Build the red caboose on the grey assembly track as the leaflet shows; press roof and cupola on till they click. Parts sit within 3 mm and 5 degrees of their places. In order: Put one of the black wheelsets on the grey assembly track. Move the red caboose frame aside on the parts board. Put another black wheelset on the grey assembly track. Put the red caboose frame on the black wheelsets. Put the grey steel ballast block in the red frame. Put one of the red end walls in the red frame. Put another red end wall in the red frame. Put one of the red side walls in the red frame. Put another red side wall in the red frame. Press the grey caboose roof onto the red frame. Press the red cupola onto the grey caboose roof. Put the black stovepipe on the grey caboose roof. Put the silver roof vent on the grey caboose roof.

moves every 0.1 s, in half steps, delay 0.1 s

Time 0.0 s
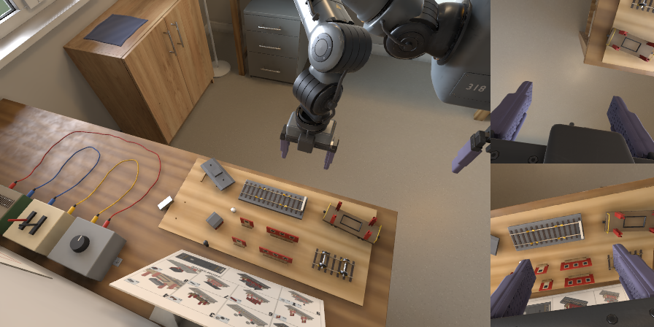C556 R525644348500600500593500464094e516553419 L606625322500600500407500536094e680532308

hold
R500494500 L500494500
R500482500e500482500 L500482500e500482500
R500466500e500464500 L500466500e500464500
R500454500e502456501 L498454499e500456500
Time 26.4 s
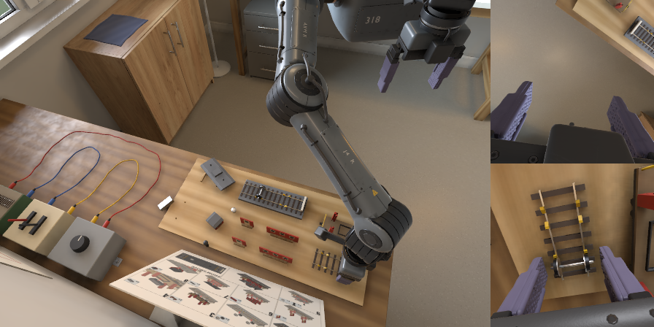C556 R550700297500600500536500593064e517596353 L577607367500600500400500499094e650515382

R500500500500500500460
R500500500500500500460
R500500500500500500460
hold
hold
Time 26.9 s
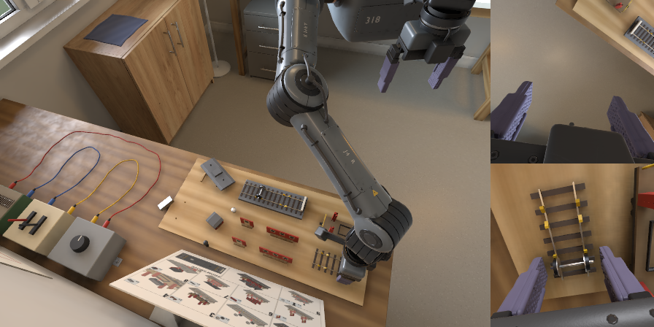C556 R550700297500600500536500593064e517596353 L577607367500600500400500499094e650515382

R500500500500500500460
R500500500500500500490
R500500500500500500490
R500500500500500500490
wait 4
R500476500
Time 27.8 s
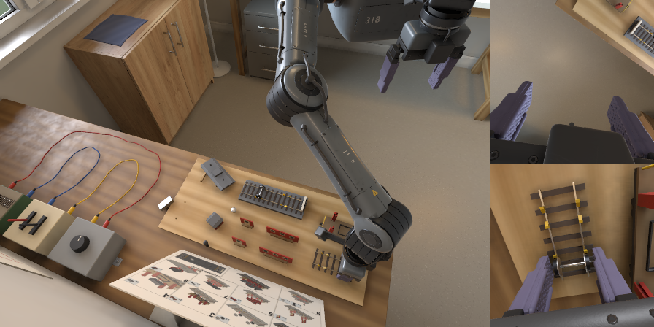C556 R550700297500600500536500593049e517596353 L577607367500600500400500499094e650515382

R499450502
R494438504
R489438514e462456500
R471448542
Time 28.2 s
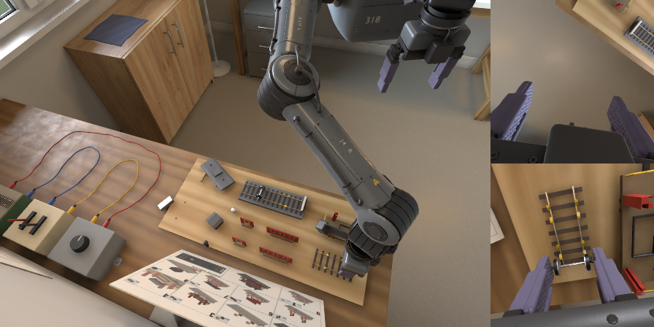C556 R550689297500600499537500593049e513591353 L577607367500600500400500499094e650515382

R450462567
R438480581
R439494584
R442504583
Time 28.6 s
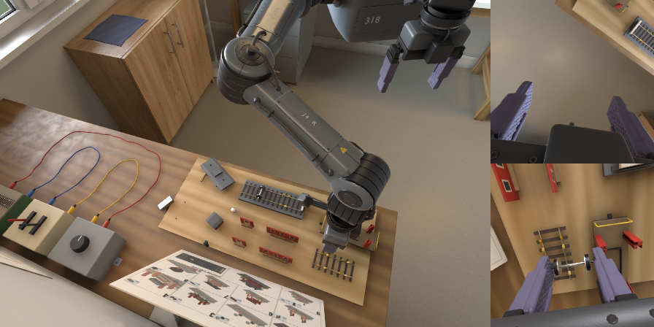C556 R539682312500600499537501593049e493584358 L577607367500600500400500499094e650515382

R439510584e420494550
R439516584
R441520580
R441526580
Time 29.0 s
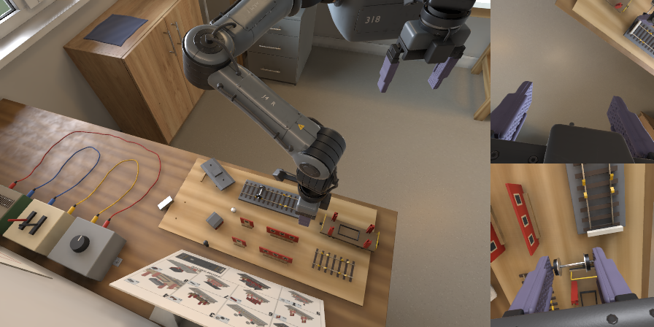C556 R526684331500600499536501593049e475584370 L577607367500600500400500499094e650515382

R446532576
R459536558
R474536536
R488522516
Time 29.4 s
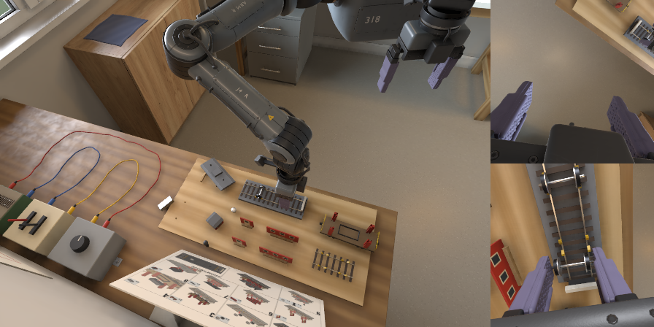C556 R515692346500600500536500593049e463587382 L577607367500600500400500499094e650515382

hold
hold
hold
hold
R500506500507500499500
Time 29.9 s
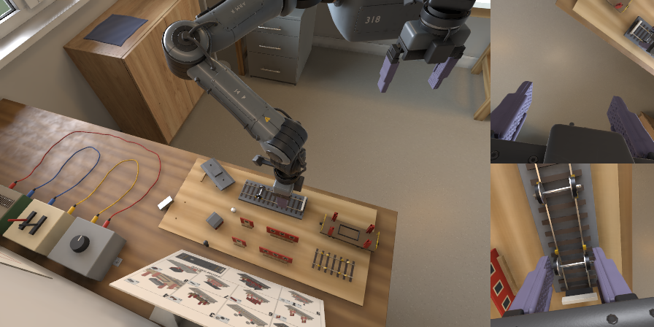C556 R514693347500600500536500593049e462588384 L577607367500600500400500499094e650515382

R502514501512500494500
R503516499509500495500
R500516500503500499500
R499510497
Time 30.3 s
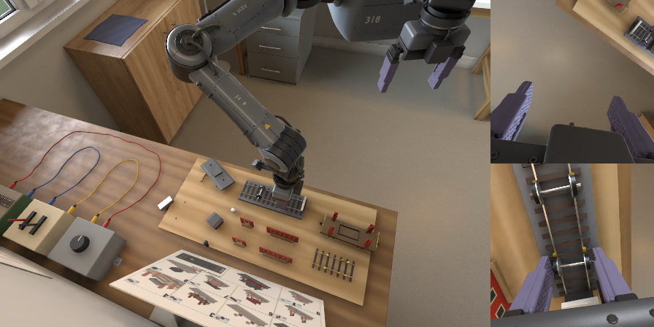C556 R514696347502600506536494593049e463589382 L577607367500600500400500499094e650515382

R497502496500500500510
hold
hold
hold
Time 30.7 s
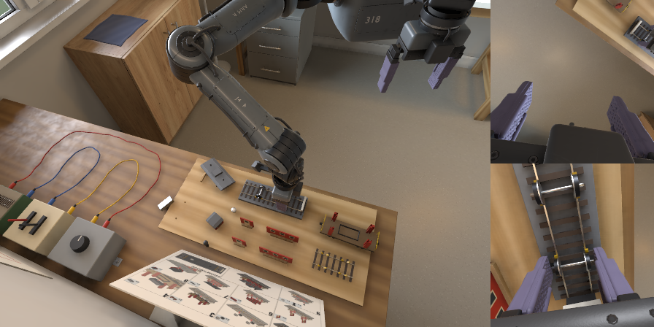C556 R514697347502600506536494593058e464590382 L577607367500600500400500499094e650515382

hold
hold
R506476496
R519454489e505472489
R542448474497502501500e524472469
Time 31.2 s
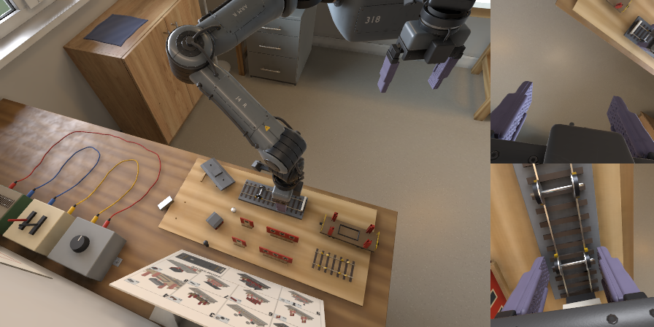C556 R515695346502600506536494593059e463589382 L577607367500600500400500499094e650515382

R563452462497502501509e539482457
R575462454497502501500
R579472452
R582480451497502501500
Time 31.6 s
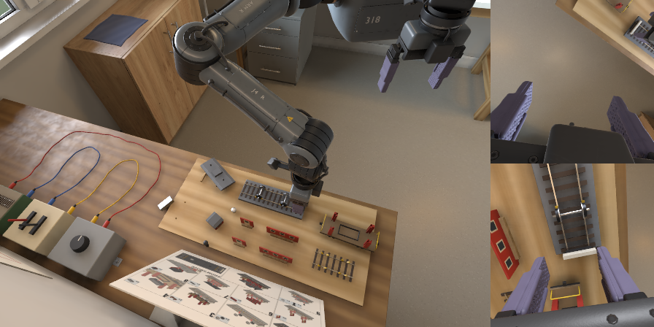C556 R527685338502600504538496593059e471584373 L577607367500600500400500499094e650515382

R582484451496502503500
R582490451
R582498451497502501500
R568506460e568504469
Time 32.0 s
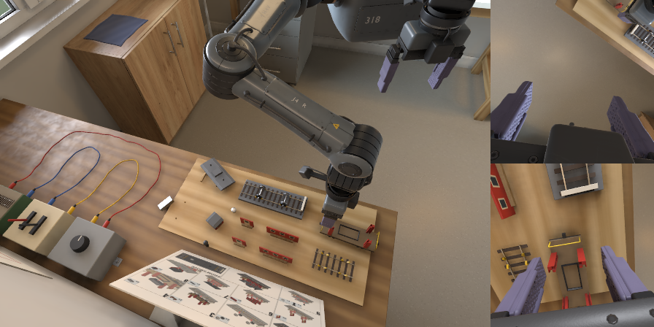C556 R545681327500600502539498592068e488584361 L577607367500600500400500499094e650515382

R551512469497500501500e555504478
R527514480e532508489
R512514493e516508494
R504508497e504500500
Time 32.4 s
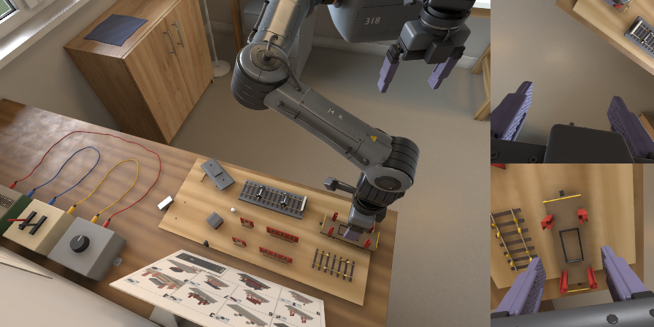C556 R557683320500600501539499592068e500586356 L577607367500600500400500499094e650515382

hold
hold
hold
hold
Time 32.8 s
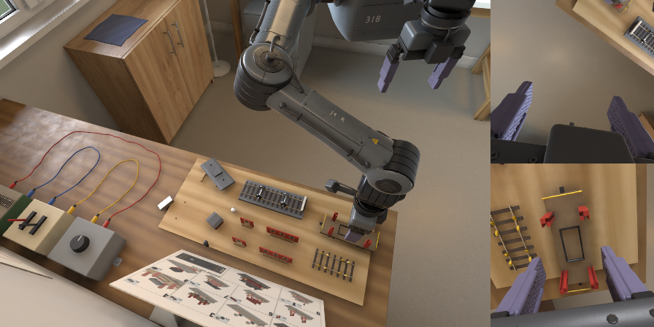C556 R557684319500600500539500592068e501586355 L577607367500600500400500499094e650515382

hold
R500520500
R500542500
R501552503
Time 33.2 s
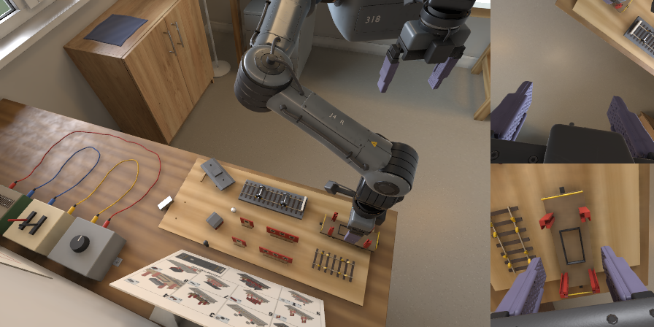C556 R557687319500600500539500592068e501587355 L577607367500600500400500499094e650515382

R499550502
R500546500498500499500
R500538500
R500520500
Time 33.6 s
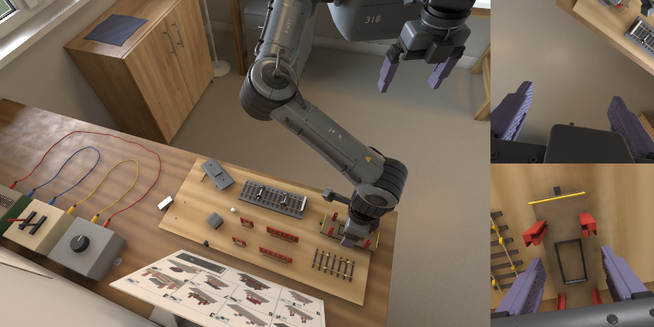C556 R557698320500600500539500592068e503594356 L577607367500600500400500499094e650515382

R500506500
hold
R500500500500500500460
R500500500500500500460
R500500500500500500460
hold
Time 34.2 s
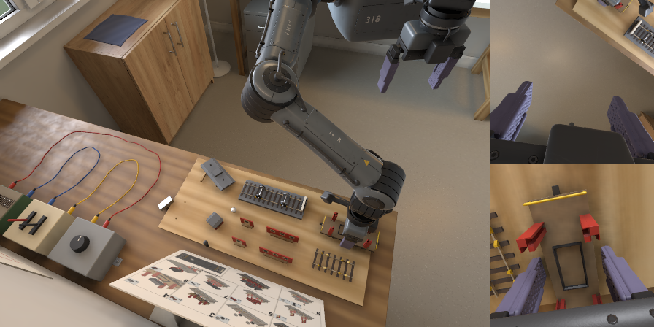C556 R557700320500600500539500592068e504595356 L577607367500600500400500499094e650515382

R500500500500502500460
R500500500500502500490
R498500499500500500490
R498500499500500500490
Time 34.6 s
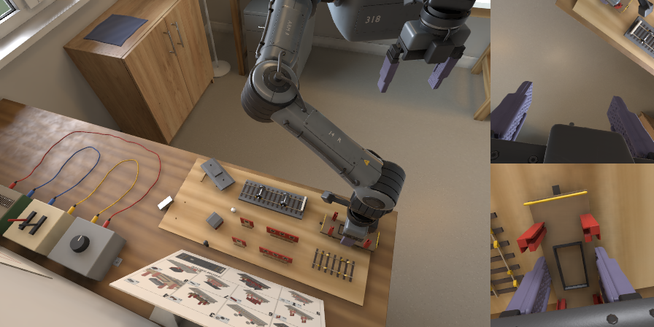C556 R557700320500600500540500592053e504595356 L577607367500600500400500499094e650515382

hold
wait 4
R493478505
R480456513500498500500
R456450523
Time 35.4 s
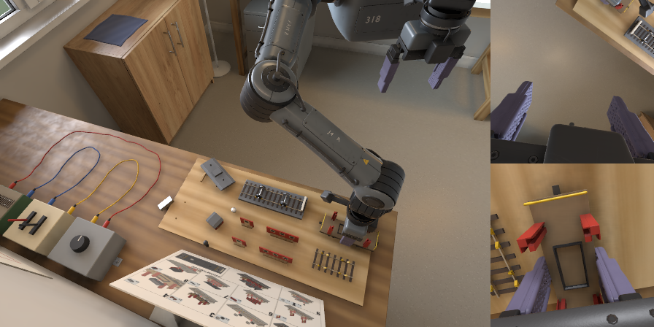C556 R557698320500600500540500592053e503594356 L577607367500600500400500499094e650515382

R436454536e425464526
R425464546e422468533
R422472547502498501500e419476543
R420478546e420484550
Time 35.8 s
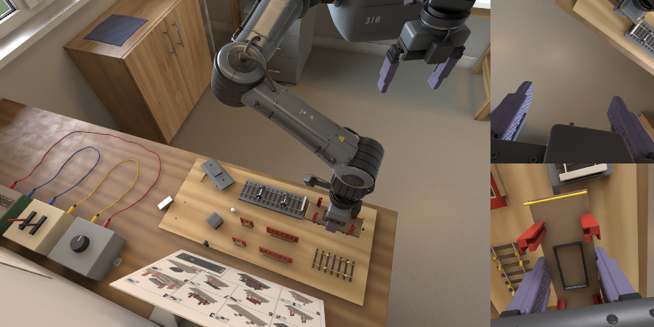C556 R544688328500600499539501592053e487587362 L577607367500600500400500499094e650515382

R417484547500498500500e422482556
R417488547
R418490549
R418496549502498501500
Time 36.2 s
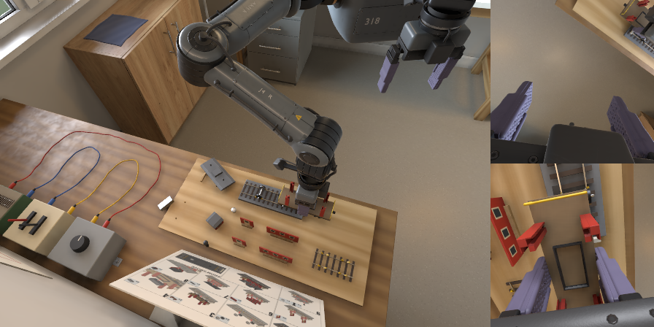C556 R526684338500600499538501593053e470583374 L577608367500600500400500499094e650515383

R420504546
R433510537
R453516528
R474518516
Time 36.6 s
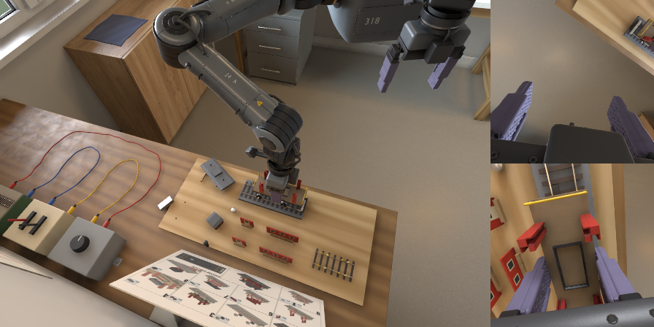C556 R509684348500600500537500593053e457583389 L577607367500600500400500499094e650515383

R488514507
R496506500
hold
hold
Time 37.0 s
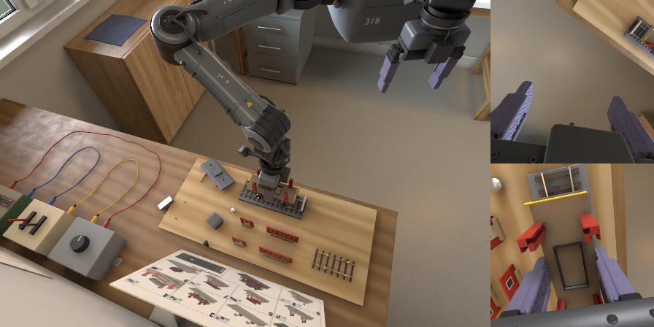C556 R505687351500600500537500593053e455585393 L577607367500600500400500499094e650515383

R500500500
R500502500
R500508500
R501512498501498498500
R501516498
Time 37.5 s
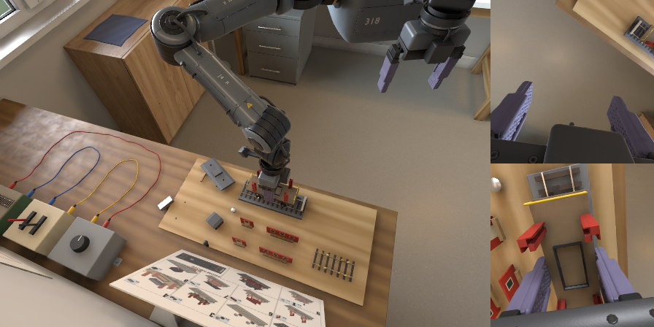C556 R505688351500600500537500593053e455585392 L577607367500600500400500499094e650515383

R501516498
R502514501
R500512500
hold
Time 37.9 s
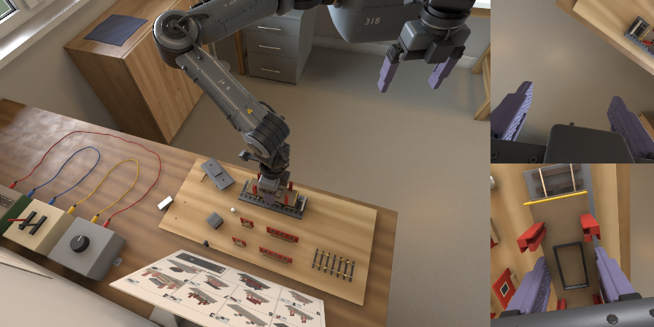C556 R505692350501600500536499593053e456586391 L577607367500600500400500499094e650515383

R500502500
Re501494498
hold
hold
